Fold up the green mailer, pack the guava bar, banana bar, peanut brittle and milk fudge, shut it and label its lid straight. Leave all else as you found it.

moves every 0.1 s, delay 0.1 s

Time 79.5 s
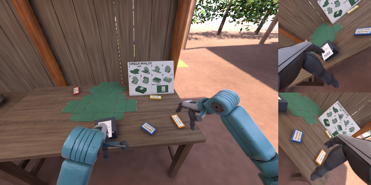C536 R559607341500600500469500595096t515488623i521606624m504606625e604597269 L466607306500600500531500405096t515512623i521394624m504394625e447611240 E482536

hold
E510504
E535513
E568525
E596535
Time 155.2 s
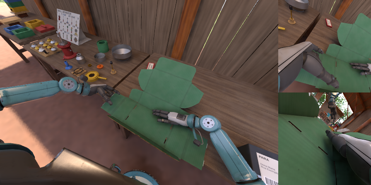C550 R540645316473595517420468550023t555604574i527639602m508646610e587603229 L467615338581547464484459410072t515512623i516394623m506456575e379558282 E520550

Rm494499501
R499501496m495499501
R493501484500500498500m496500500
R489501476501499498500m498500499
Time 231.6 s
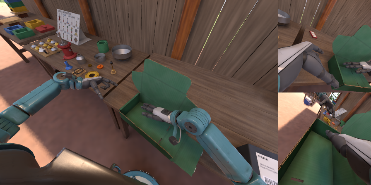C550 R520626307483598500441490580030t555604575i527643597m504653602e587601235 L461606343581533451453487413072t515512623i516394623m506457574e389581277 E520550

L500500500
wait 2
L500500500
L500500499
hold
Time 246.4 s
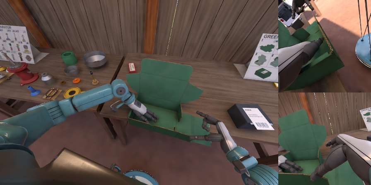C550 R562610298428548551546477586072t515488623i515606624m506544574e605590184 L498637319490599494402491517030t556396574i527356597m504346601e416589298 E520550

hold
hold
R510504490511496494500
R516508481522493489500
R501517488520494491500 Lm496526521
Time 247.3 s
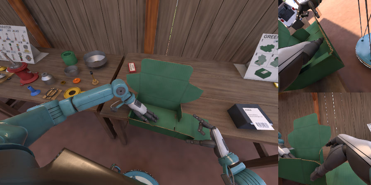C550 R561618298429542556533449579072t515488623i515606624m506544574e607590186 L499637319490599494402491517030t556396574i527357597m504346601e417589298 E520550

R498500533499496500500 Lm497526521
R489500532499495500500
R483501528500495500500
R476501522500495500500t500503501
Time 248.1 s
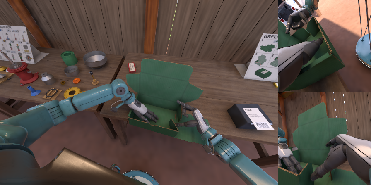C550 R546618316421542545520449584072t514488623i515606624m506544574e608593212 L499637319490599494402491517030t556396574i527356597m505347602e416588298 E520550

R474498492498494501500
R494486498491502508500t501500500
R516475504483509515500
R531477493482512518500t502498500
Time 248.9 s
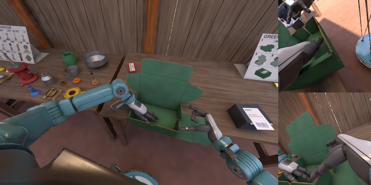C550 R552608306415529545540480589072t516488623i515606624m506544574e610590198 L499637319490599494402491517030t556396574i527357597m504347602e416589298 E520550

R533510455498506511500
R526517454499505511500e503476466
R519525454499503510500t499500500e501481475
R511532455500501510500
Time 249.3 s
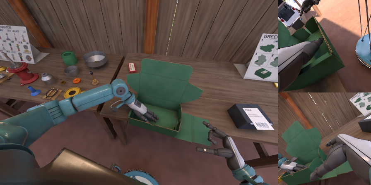C550 R566612287416517551550491586072t516488623i515606624m506544574e613579180 L499637319490599494402491517030t556396574i527357597m504347602e416588298 E520550

R506537455501501510500
R504538455501500510500
R503536458501500509500
R501522474501500506500
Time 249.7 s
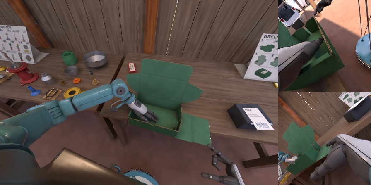C550 R570626267415505553553498585072t515488623i515606624m506544574e612577174 L499637319490599494402491517030t556396574i527357597m504346602e416589298 E520550

R500508491
hold
R500501502
hold
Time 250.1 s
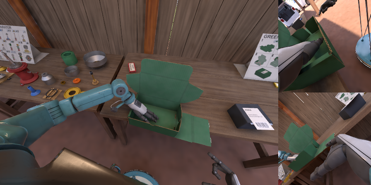C550 R570631260415500553553500585072t515488623i515606624m506544574e609579174 L499637319490599494402491517030t556396574i527357597m504346602e416589298 E520550

R501508502
R503521503
R506527509
R508522518
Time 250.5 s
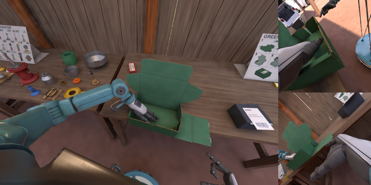C550 R571637261415500553553500585072t515488623i515606624m506544574e608582175 L499637319490599494402491517030t556396574i527356597m504346602e416588298 E520550

R509514526
R509507530
R507494525
R502478514
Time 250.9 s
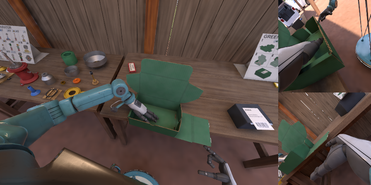C550 R575642272415499553553499585072t515488623i515606624m506544574e606589183 L499637319490599494402491517030t556396574i527357597m504346602e416589298 E520550

R498467505500500499500
R495464502501500497500 Lm496527521
R491466504503499494500
R486468508505498492500
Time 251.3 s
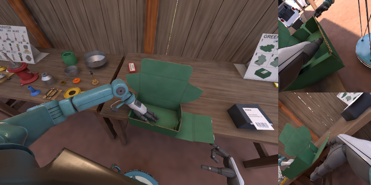C550 R573629274415502552552497585072t515488623i515606624m506544574e610582180 L499637319490599494402491517030t556396574i527356597m504347602e416588298 E520550

R482470512506497492500
R479474516507496493500
R478478521507495494500 Lm496526521
R478483524506495495500i501500500
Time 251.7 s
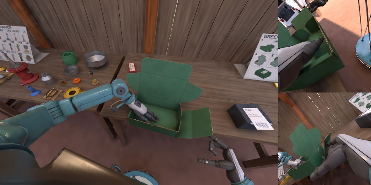C550 R566617279413507549547484587072t515488623i515606624m506544574e612579179 L499637319490599494402491517030t556396574i527356597m504347602e416589298 E520550

R478487527505495496500
R477491528504496497500
R477494529505497497500
R478498530505497497500i500503499
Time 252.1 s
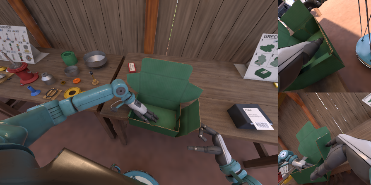C550 R556612290410508544541475588071t515488623i516603625m506544574e611586186 L499637319490599494402491517030t556396574i527356597m504347602e416588298 E520550

R481503526506498496500
R485507519508500495500i500504499
R487509513509501495500
R487509511509501495500
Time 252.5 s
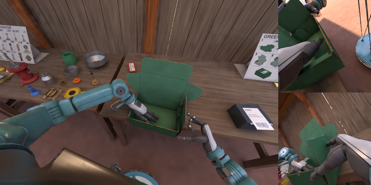C550 R548613299410509543537463585072t515488623i516606624m506544574e606594196 L499637319490599494402491517030t556396574i527357597m504347602e416588298 E520550

R489510510506498497500
R493512509499493500500
R497514508492492503500
R499516506487494505500i498500500 Lm497526521
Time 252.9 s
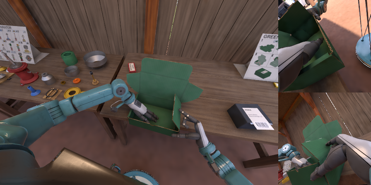C550 R545617303408508539532458585073t515488623i518607623m506544574e602598203 L499637319490599494402491517030t556396574i527357597m504347602e416589298 E520550

R500514504487496504500
hold
Ri496498500
hold
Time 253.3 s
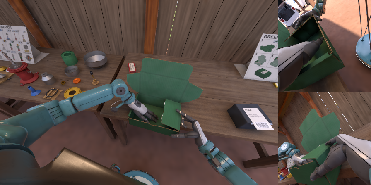C550 R544620304406508534530468590073t515487623i520607624m506544574e605596207 L499637319490599494402491517030t556396574i527357597m504346602e416589298 E520550

Ri495498500
hold
Ri494497500
Rt500501500i494497500
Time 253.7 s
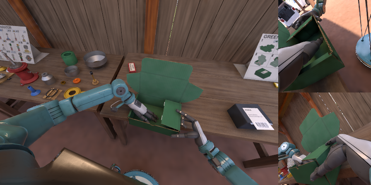C550 R544620304406508534530469590073t515487623i519607623m506544574e605596207 L499637319490599494402491517030t556396574i527357597m504347602e416589298 E520550

Ri493497500
Ri493498500
R501504501i494498500
hold
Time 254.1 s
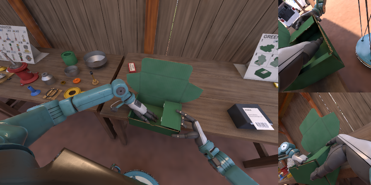C550 R544620304406508534530468590072t515488623i515606623m506544574e605596207 L499637319490599494402491517030t556396574i527357597m504347602e416589298 E520550

hold
hold
hold
Ri496497500
Ri496496500
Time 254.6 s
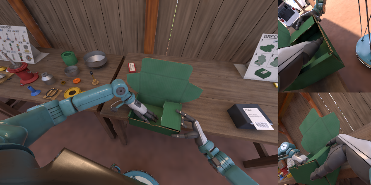C550 R544620304406508534530468590072t515488623i515605624m506544574e605596207 L499637319490599494402491517030t556396574i527357597m504347602e416589298 E520550

Ri497495500
Ri497495501 Lm498527521
Ri497494501
Ri497492502
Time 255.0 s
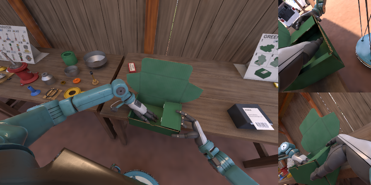C550 R544620304406508534530468590071t515488623i515604623m506544574e605596207 L499637319490599494402491517030t556396574i527357597m504347602e416589298 E520550

Ri498491502
Ri498490502 Lm497526520
Ri498489502
Ri498488502
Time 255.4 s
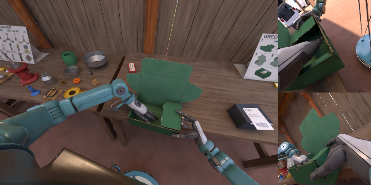C550 R544620304406508534530468590070t515488623i515601624m506544574e605596207 L499637319490599494402491517029t556396574i527357597m505347602e416589298 E520550

Ri498489502
hold
hold
R499504499497500500500
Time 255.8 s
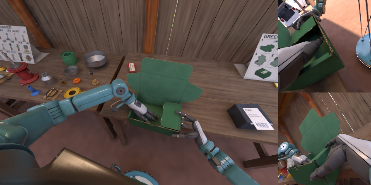C550 R544620304406508534530468590069t515487623i515598625m506544574e605596207 L499637319490599494402491517029t556396574i527357597m505347602e416589298 E520550

R497504500496499500500 L494510500
R495504500496499500500 L496501499m496525520
R495503499496499500500t500502499 L499490499
L502483499
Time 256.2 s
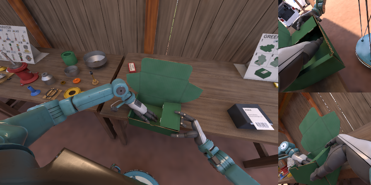C550 R543619304406509533529470591068t515487622i515597626m506544574e605595207 L499636319489599494402490517028t556396574i527357597m504349605e417588298 E520550

R499504499t500503500i499493501 L503478499499499504500m499517511
Rt500500501 L499475501497498492500m500505503
L495471503494497480500m502485489
Rt500499501 L496472503493498479500m503478483
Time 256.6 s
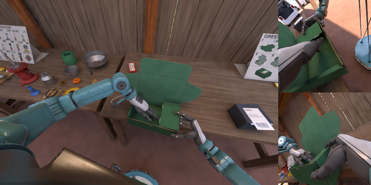C550 R542619304406510532528471591065t515490622i516595626m506544574e605595207 L499627318490599492402492516017t556396574i527357597m501371621e416586300 E520550

Rt500499500 L502473500493499484500m503481484
L512479496494502490500m502490490
Ri497495501 L518487491495504493500
Rt500502501 L522502489496502488500m500498498
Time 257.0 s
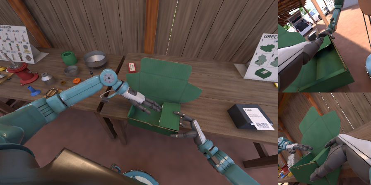C550 R542619304406510532528471591068t515486622i516595626m506544574e605595207 L500617318514598484402516513028t556396574i527357597m504349605e411586297 E520550

L520516489496498484500
L512526493498497491500
L504530498501498501500
Rt501504501 L503531499503500509500
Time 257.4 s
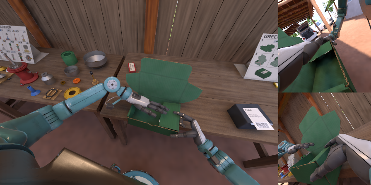C550 R542619304406510532528471591069t515486622i516596626m506544574e606595207 L509619314530593478407533513030t556396574i527357597m505346601e414592292 E520550

Ri497495500 L503528499504500513500
L502518500503500509500
Ri497497500 L500507500501500504500
Rt500502500 Lm499503503
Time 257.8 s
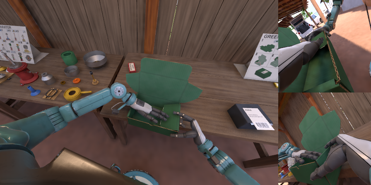C550 R542620304406510532528471591066t516488623i516594626m506544574e606595207 L510631313519597482403521514030t556396574i527357597m505345600e417593293 E520550

Lm499504505
Rt500502500
Rt500502500
R501502499498499500500 L503504500500500503500m498505506
R502499499498497500500t500502500i498497500 L511512497502500509500
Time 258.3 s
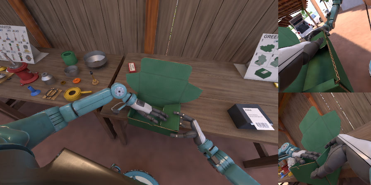C550 R542620304406510532528471592064t516491623i515595626m506544574e606595207 L510631313518597482403520514031t556396574i527357597m505344599e417593293 E520550

R503497498498495501500t499498500m500499500 L517517495503500513500m498505506
R502497498t499497500i499498500 L517514495502500510500m498505506
Rt500496500 L514508495501500504500m499504504
Rt500498500i501500500 L512505495
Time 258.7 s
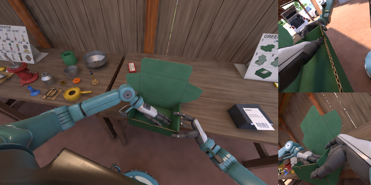C550 R543618303404511527524472593063t515490623i513592626m506543574e608593209 L515636312506599485401508514029t556396574i527357597m504348604e424594295 E520550

L513506494m499502502
R495500500 L515506493m499500500
Ri501510499m500501500 L516506492
Ri501512498 L518506491m498498498
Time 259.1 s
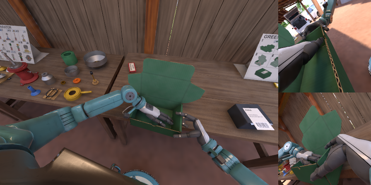C550 R545619303405511529525473593066t515487623i514592626m506543574e609592208 L519636312510598486402512513026t556396574i527357597m505354609e427595295 E520550

Ri501510498 L517507491m498495495
Ri500505498 L512506493m498494494
R491500501500497500500 Lm501493493
Lm502491492
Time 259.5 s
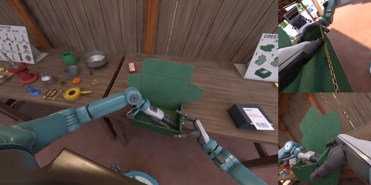C550 R545618303405511529525473593072t515487623i516604624m506544574e608592208 L523637310509599485401511513025t556396574i527357597m502355610e430596294 E520550

Rt500501500i500503499m500499500 L504501497m502490490
Lm503490489
R492501500t500501500 Lm503489487
R492505500499498499500 Lm503488487
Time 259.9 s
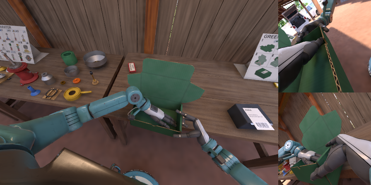C550 R545619303405511529525472593071t515488623i515605624m506544575e609592208 L523637310507599485401509513026t556396574i526357597m502354610e431596295 E520550

R492509499499499497500t500499500 Lm503488487
R492512499498500497500 Lm504488486
R492514499498500497500i499499500 Lm504485480
R493517499497500497500m501499499 Lm504485479
